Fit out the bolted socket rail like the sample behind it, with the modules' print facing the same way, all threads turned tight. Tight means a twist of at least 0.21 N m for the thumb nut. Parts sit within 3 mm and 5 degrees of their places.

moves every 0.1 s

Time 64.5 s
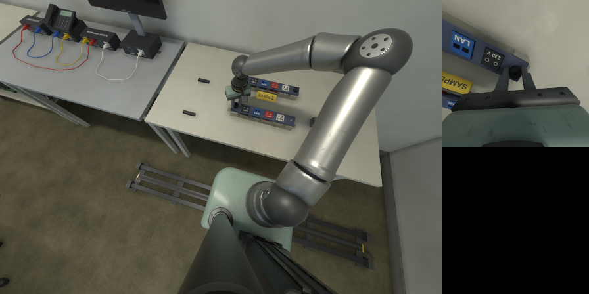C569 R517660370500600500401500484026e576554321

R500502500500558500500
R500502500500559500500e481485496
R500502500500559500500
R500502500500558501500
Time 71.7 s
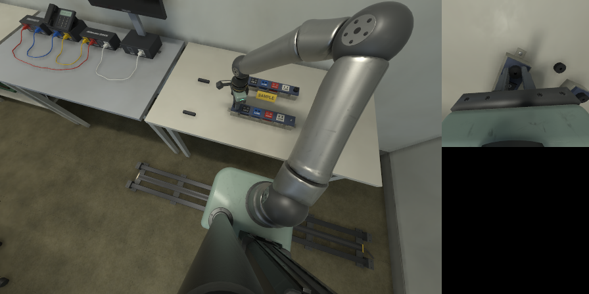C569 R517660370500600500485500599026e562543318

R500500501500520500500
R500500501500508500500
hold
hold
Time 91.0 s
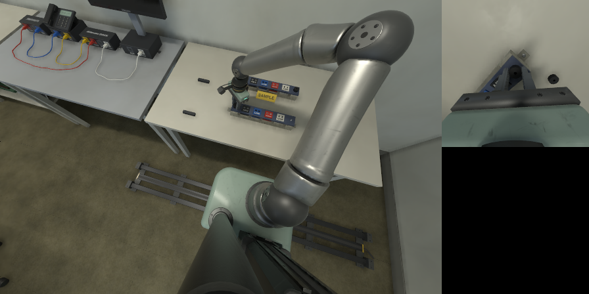C569 R517660370500600500450500586035e567546319

hold
hold
R501499500
R500494501
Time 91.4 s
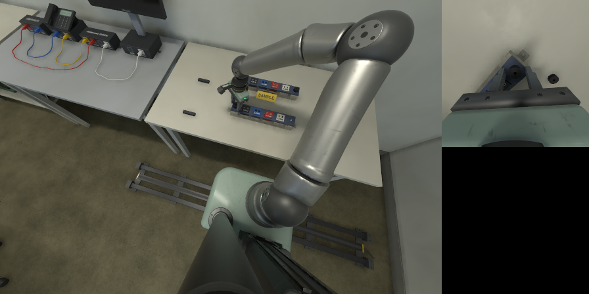C569 R517660370500600500450500587044e567546319

R500489503500498500500
R500485511500489500500e507502499
R499484521500479500500e510511506
R498491534500468500500e509523516
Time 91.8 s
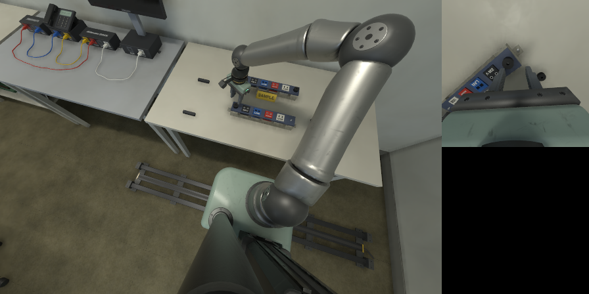C569 R516653378500600500431500573044e569548320

R497499544500458500506e505533524
R497504544500457500500e501536525
R498504539501461500500e498533522
R498503531501470500500
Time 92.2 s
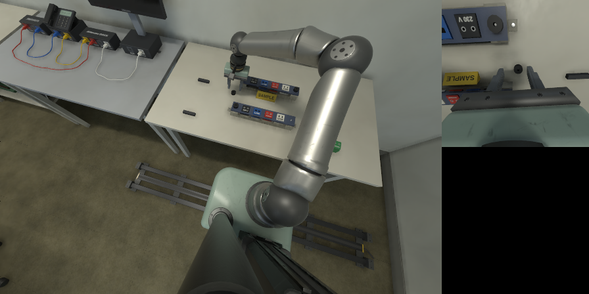C569 R515655396500600500402500520050e570563330

R499502522500479500500
R499501513500487500500
R499500506501494500500
hold
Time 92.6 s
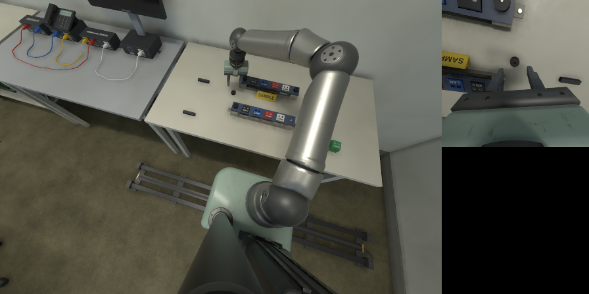C569 R515655401500600500400500503050e568568333

R500500500
hold
hold
R501504500500503500500
R501509500500506500500
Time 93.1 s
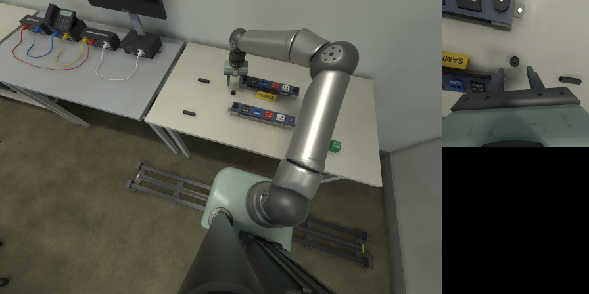C569 R515656401500600500400500505050e568568333

R500518500500508500500
R500526500500508500500
R501528500500505500500e501515506
R500524500500502500500
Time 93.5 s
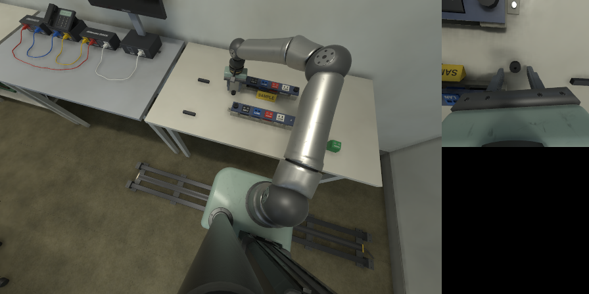C569 R515666401500600500401500515050e567573336

R500516500
R500508500
R500503500
R500501500
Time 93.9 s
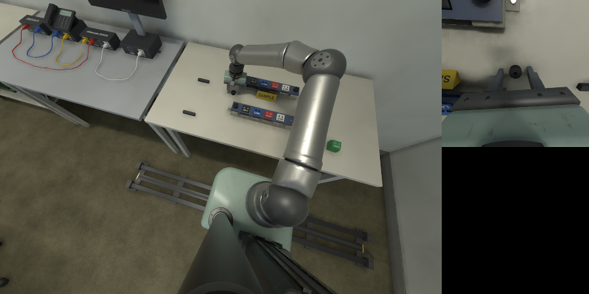C569 R515670401500600500401500516050e567575337

hold
R501500500500500500460
R500500500500500500460
R500500500500500500460
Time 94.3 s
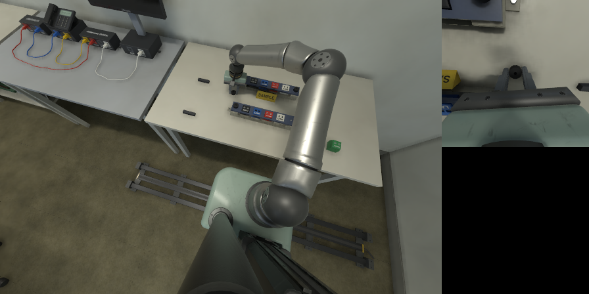C569 R515671401500600500401500516026e567575337

hold
R500499500
R500495500
R500490500
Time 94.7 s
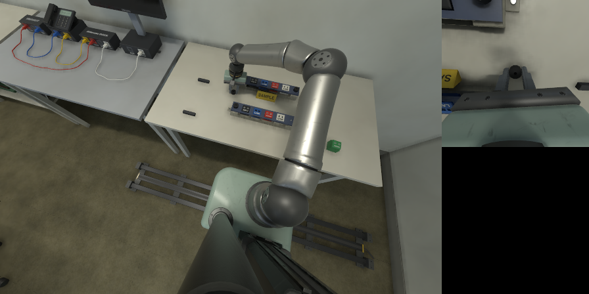C569 R515669401500600500401500516026e567574336

R500482500
R500475500
R500474500e502489495
R500478500
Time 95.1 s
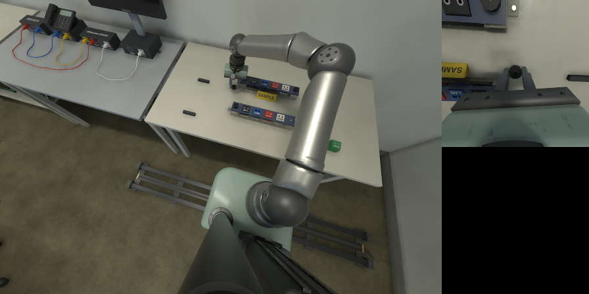C569 R515659401500600500401500516026e568570334

R500486500
R500493500
hold
hold
hold
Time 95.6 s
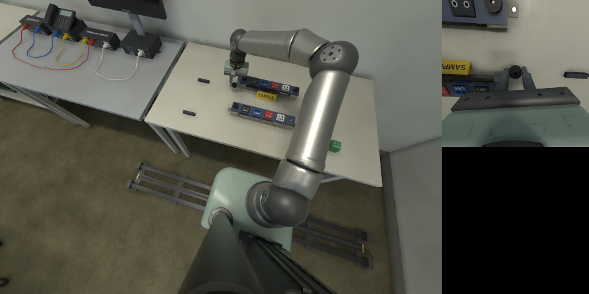C569 R515656401500600500401500516026e568568333

R502497498500497500500
R507495495500491500500
R516495489500479500500
R524497482500467500500e529497486
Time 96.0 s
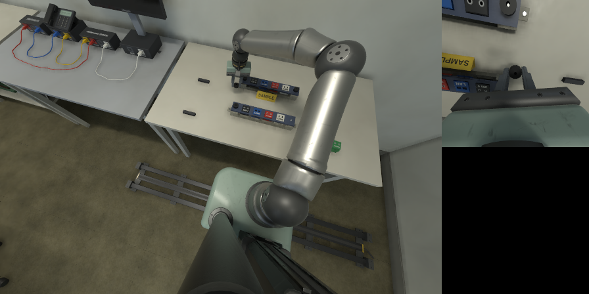C569 R519655398500600500400500499026e572566331

R531498477500459500500e536498482
R534500475500454500500e538499480
R535500475500452500500e538500478
R536500475499452500500e537502476
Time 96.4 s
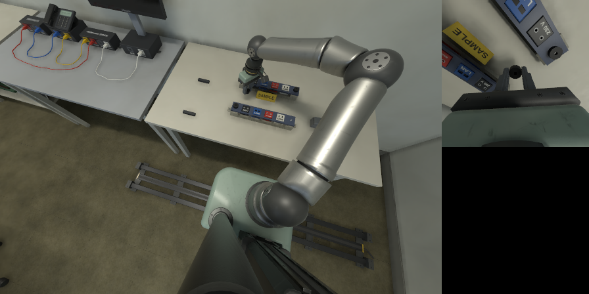C569 R534654388500600500423500436026e588566322

R536500474499452499500e535504475
R535500474500452499500e535505473
R535500475500452500500e534506471
R535500475500452500500e532507469
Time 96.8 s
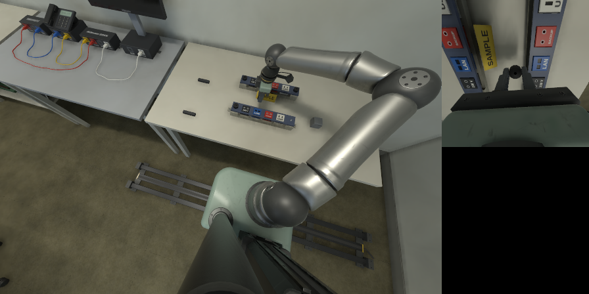C569 R549654376500600500487500401026e604568310

R535500474500452500500e530509468
R535500474500452500500e529510467
R535500475500452500500e527510466
R535501475500452500500e524510465
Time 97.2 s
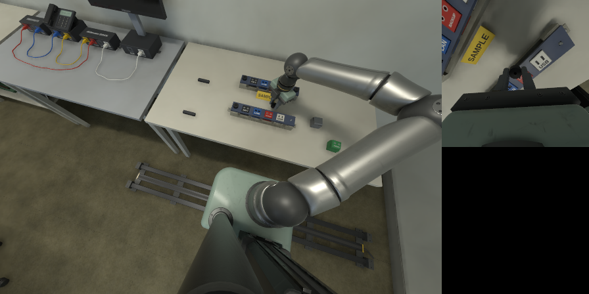C569 R565654365500600500558500418026e618572294

R535501475500452500500e523512463
R534500475500453499500e520513464
R532501477500457499500e517512466
R527503480499464500500e513511471
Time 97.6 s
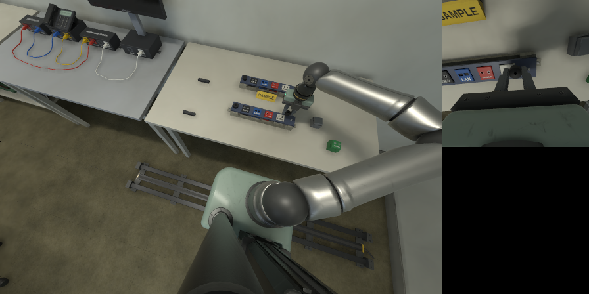C569 R580654354500600500597500476026e627577278

R518505487500475500500e508509481
R510507493500485500500e505508490
R505506497500493500500
R502504499
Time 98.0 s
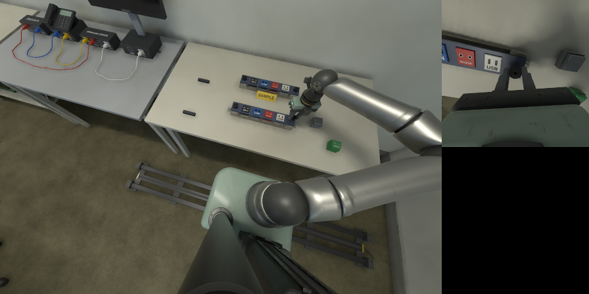C569 R586657350500600500600500502026e630581272

hold
hold
hold
R499502500
R500504500
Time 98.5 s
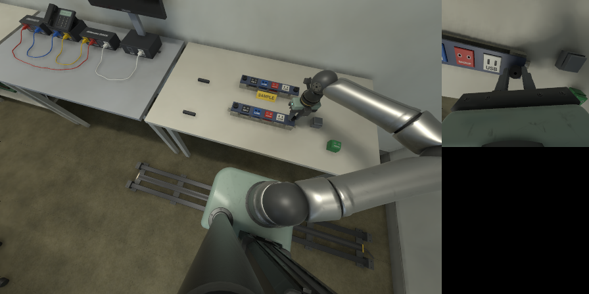C569 R586657349500600500600500502026e630581272

R500505500
R500506500
R500505500
R500503500
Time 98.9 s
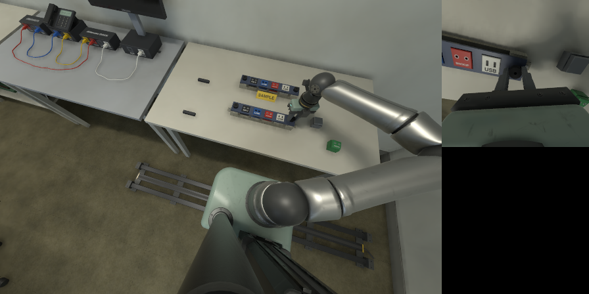C569 R586660349500600500600500502026e630582272

hold
hold
R500502500500509499500
R500501500500521500500e498496502
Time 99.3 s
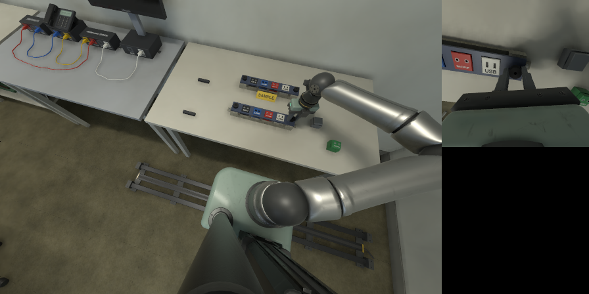C569 R586660350500600500600500492026e630581273

R500501500500538500500e498494501
R500501500500551500500
R500501500500556500500e495487502
R500501500499558500500
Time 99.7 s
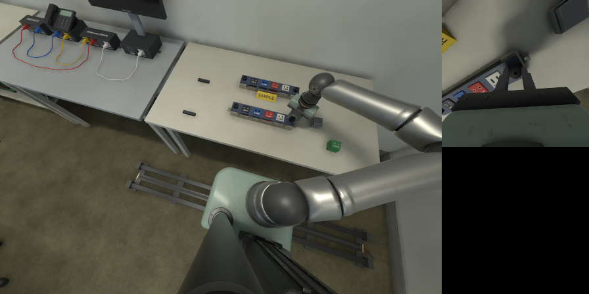C569 R586660349500600500566500425026e628577273

R500501500500558500500e494486502
R500501500500558500500
R501501500500557501500e493486502
R501501500500557500500
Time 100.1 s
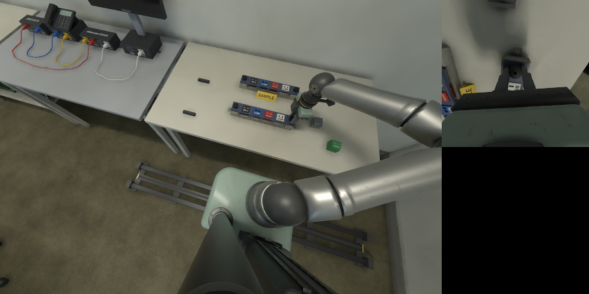C569 R586660349500600500483500402026e625570274

R500501500500557500500e492484503
R500501500500558500500
R500501500500558500500e490483503
R500501500500558500500
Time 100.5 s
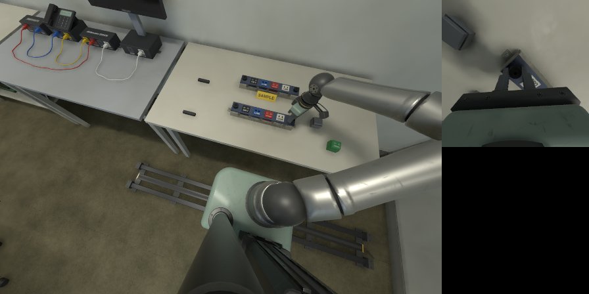C569 R586660349500600500413500452026e621562276

R500501500500557501500e488483505
R500501500500557501500
R500501500500557500500e485482506
R500501500500558500500
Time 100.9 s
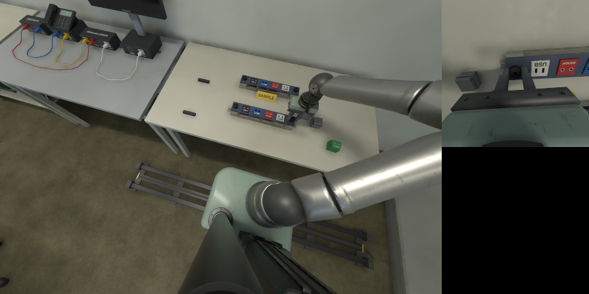C569 R586660349500600500407500537026e614553278

R500501500500557501500e483483507
R500501500500557501500e484484507
R500501500500558500500
R500501500500558500500e481484508
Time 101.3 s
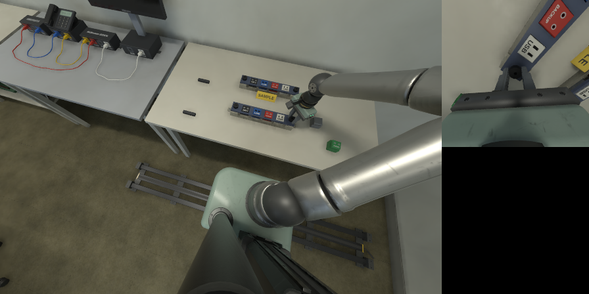C569 R586660349500600500470500596026e606545281

R500501500500557501500
R500501500500555501500
R500501500500543500500e484490507
R500501500500527500500
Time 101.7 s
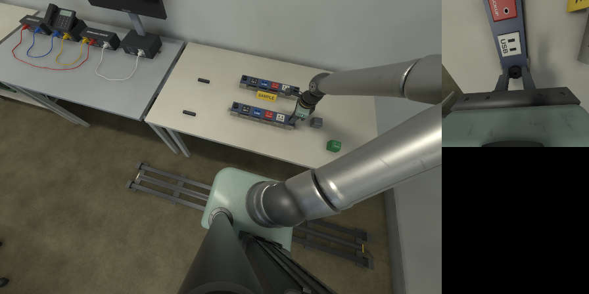C569 R586660349500600500541500591026e598539284

R500499500500513500500
R500498500500504500500
hold
hold
R500498500500500500512
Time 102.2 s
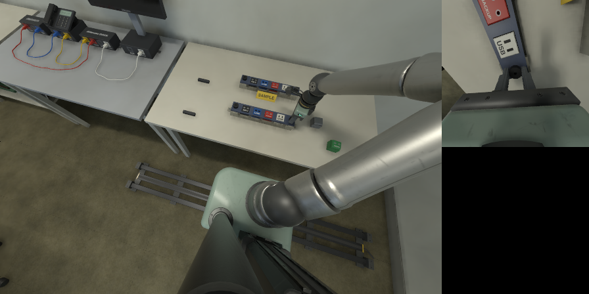C569 R586660349500600500548500588026e596538285

hold
hold
R500500500
R500500500500492500500
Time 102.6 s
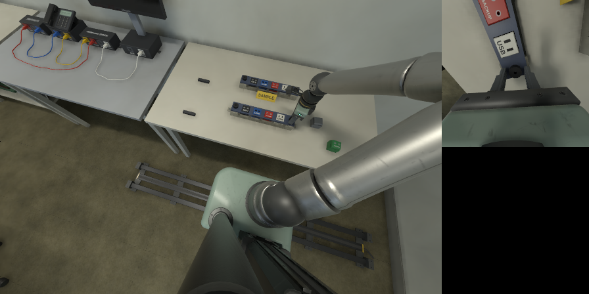C569 R586659349500600500548500588038e596538285

R500500500500479500500e509506497
R500501500500465500500
R500500500500452500500e519513493
R500500500500445500500e522517491
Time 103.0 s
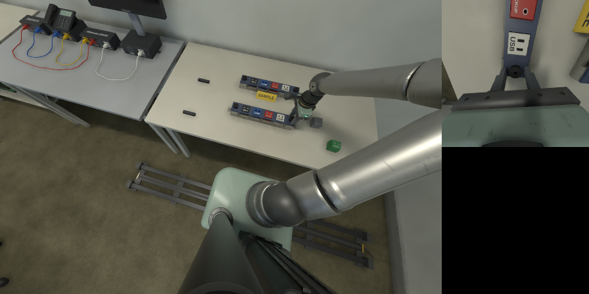C569 R586659349500600500499500600038e602542282

R501501500500443500500
R500501500500443500500e520518493
R500500500500442499500e521520492
R500500500500442500500
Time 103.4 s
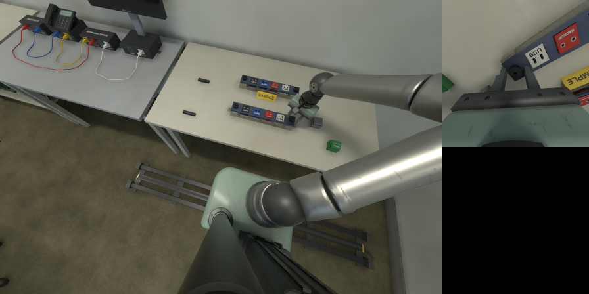C569 R586659349500600500422500562038e611550279

R499501500500442500500e517520494
R500501500500443500500
R500500500500443500500e515519495
R500500500500442500500
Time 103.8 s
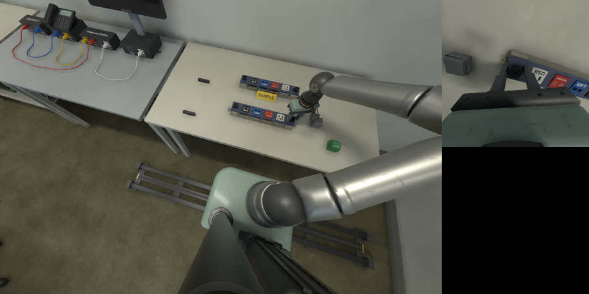C569 R586659349500600500402500478038e618559276

R500501499500442500500e513519496
R500501500500443499500e512520497
R500500500500443500500
R500500500500442500500e509517497
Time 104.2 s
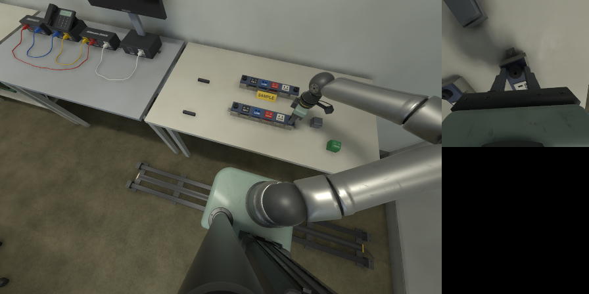C569 R586660349500600499456499410038e623567275

R500500500501442500500
R500501500500442500500e508517498
R500500500500442499500
R500501500500443500500e507516498
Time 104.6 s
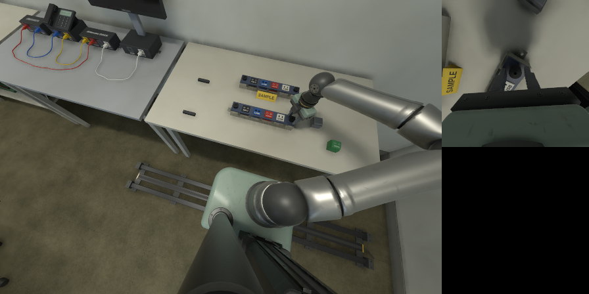C569 R586660349500600500543500410038e627574273

R500500500500443500500
R500501500500442500500e506515498
R500500500500442500500
R500501500500453500500e504512499
